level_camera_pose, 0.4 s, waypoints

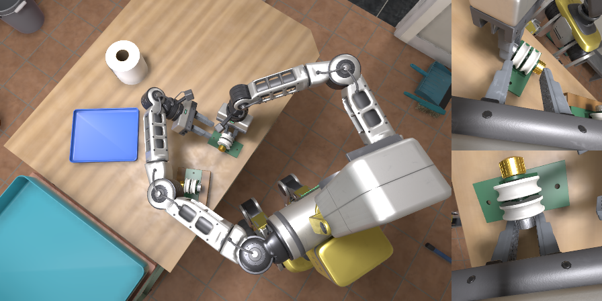R 18 991 268, -14 95 -27, -89 0 46, 24. L -56 933 266, 79 54 -30, -15 -31 -94, 37. Base. Camera 1026, 0 98 20, 100 0 0
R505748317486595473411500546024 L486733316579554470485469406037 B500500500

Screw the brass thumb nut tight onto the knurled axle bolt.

R503748317494597477403499523000
